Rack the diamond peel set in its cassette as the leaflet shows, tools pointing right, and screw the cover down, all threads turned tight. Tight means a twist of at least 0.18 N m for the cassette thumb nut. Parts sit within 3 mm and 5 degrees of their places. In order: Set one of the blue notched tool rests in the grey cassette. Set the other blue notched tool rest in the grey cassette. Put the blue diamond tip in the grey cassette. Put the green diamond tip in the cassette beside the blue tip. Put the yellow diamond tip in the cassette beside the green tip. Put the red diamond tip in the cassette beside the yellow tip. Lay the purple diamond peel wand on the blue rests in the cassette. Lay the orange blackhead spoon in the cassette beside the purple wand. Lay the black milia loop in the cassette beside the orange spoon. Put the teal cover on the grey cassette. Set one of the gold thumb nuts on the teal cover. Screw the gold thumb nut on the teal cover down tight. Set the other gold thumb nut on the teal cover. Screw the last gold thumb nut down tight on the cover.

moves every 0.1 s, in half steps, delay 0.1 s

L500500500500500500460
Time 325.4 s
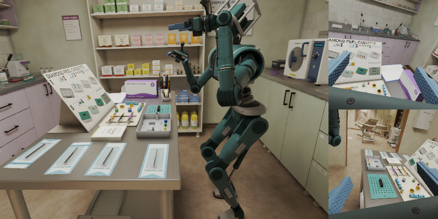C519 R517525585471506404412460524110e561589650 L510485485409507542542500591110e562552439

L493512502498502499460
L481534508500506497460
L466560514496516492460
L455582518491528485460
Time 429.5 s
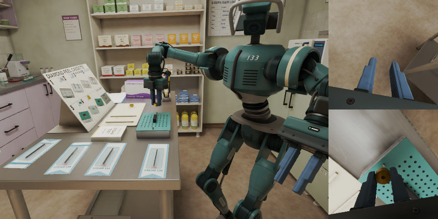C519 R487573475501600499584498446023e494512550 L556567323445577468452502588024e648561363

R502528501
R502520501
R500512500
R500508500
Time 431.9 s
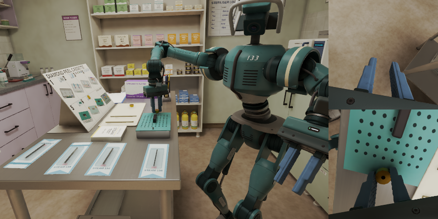C519 R487579474501600498403501475023e494508549 L556567323445577468452502588024e648561363

R500500503501610498500e503488497
R500500503501612498500
R500498503501610498500
R500500503500610500500e504486498
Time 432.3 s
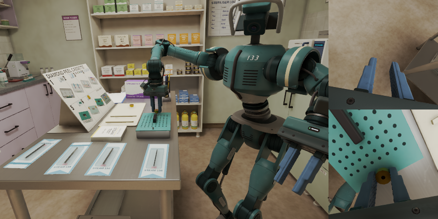C519 R487579474502600498416503554023e495507548 L556567323445577468452502588024e648561363

R500500503503610500500
R500500503503610500500
R500500503503608500500
R500500503500612500500e499506502
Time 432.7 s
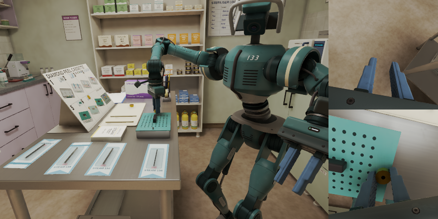C519 R487579474501600498481502598023e495504547 L556567323445577468452502588024e648561363

R500500503501612498500
R500500503501610498500
R500500503503610500500
R500500503503610500500e499504502
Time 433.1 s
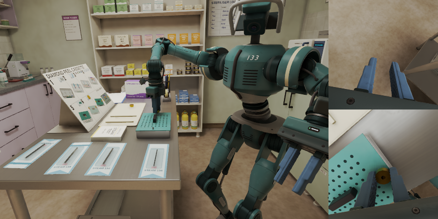C519 R487579474501600498559501581023e495504547 L556567323445577468452502588024e648561363

R500500503501612498500
R499500502500602500500
R499498502502566501500
R499498502502526501500
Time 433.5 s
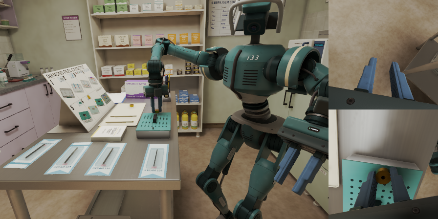C519 R487580475501600498597499525024e495505548 L556567323445577468452502588024e648561363

hold
R499498502500500500500
R499498502500496500510
R499498502500482500508
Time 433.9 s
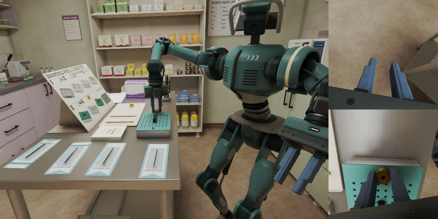C519 R487580475501600498597499523026e495505548 L556567323445577468452502588024e648561363

R500498500500462500500
R500500500500432500500
R500500500500408500500e498504499
R500500500500396500500
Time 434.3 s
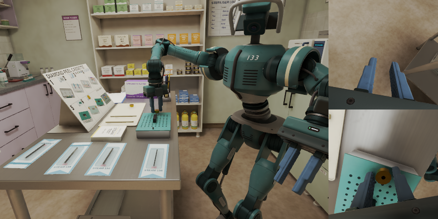C519 R487579475501600498577500564031e495506548 L556567323445577468452502588024e648561363

R501500498500392500500
R501502498500392500500
R500500500499390502500
R500500500499392502500e499506504
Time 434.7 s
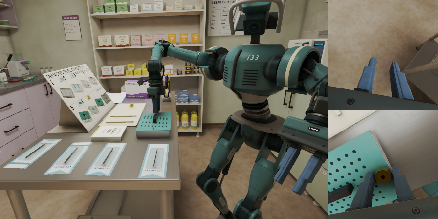C519 R487579475501600498507501600031e494509549 L556567323445577468452502588024e648561363

R500500500500394500500
R500500500500394500500
R500500500500392500500
R500500500500390500500e499508504
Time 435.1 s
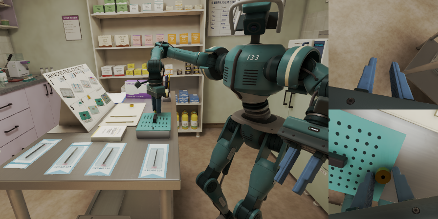C519 R487579475501600499434502575031e494510549 L556567323445577468452502588024e648561363

R500500500498390499500
R500500500498394499500e500504503
R500500500500392500500
R501500498499392502500
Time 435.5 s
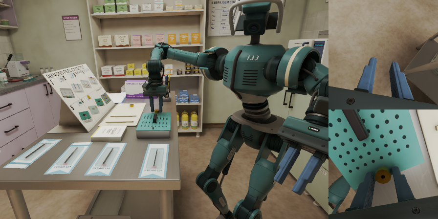C519 R487579475502600499400502505031e494512549 L556567323445577468452502588024e648561363

R500500500499392502500
R500500500500392500500e499504502
R500500500500394500500
R500500500500392500500
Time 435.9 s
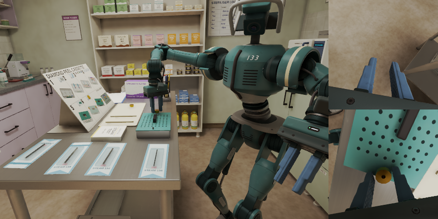C519 R487579475501600498427500432031e493513549 L556567323445577468452502588024e648561363

R500502500500392500500
R500500500500392500500e500502500
R500500500500392500500
R500500500500392500500
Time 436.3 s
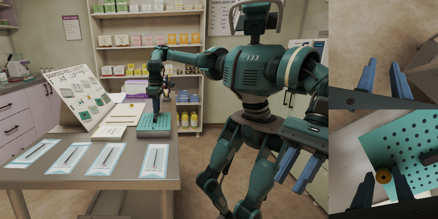C519 R487579475501600499498499400031e493515550 L556567323445577468452502588024e648561363

R500500500500392500500
R500500500500392500500e498504499
R500500500500392500500
R500500500500392500500
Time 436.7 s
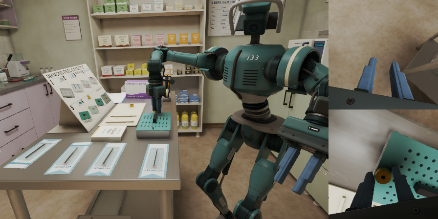C519 R487579475501600499570498429031e493516550 L556567323445577468452502587024e648561363

R500500500500400500500e500502500
R500500500500436500500
hold
hold
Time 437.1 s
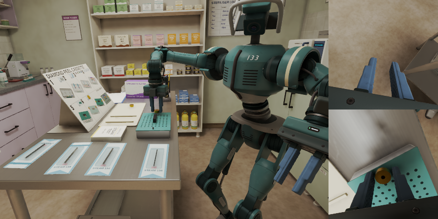C519 R487579475501600499595498469031e493517550 L556567323445577468452502588024e648561363

R500500500500500500500
hold
R500500500500504500488
R500500500500518500500
R500500500500536500500
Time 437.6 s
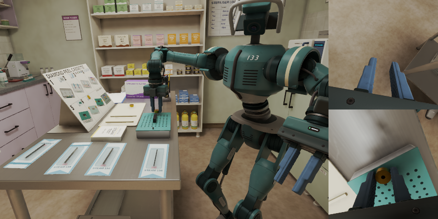C519 R487579475501600499593498464025e493517550 L556567323445577468452502588024e648561363

R500500500500566500500
R500500500500592500492e501492498
R500500500500604500500
R500500500500608500500
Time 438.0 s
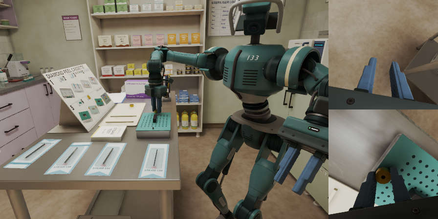C519 R487579475501600499556498417025e493516550 L556567323445577468452502588024e648561363

R500500500500608500500
R500500500500608500500e501492498
R500500500500608500500
R500500500500608500500
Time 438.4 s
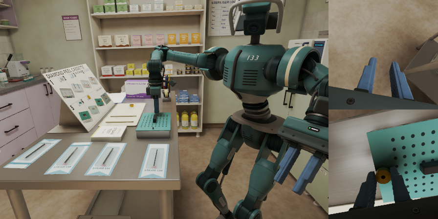C519 R487579475501600499480499402025e493515550 L556567323445577468452502588024e648561363

R500500500501608498500e501490498
R500500500501608498500
R500500500500608500500
R500500500500608500500e502492501
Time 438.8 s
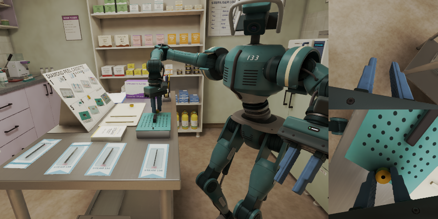C519 R487579475501600498416500446025e493513549 L556567323445577468452502588024e648561363

R500500500500608500500
R500500500500608500500
R500500500501608498500e503488500
R500500500501608498500
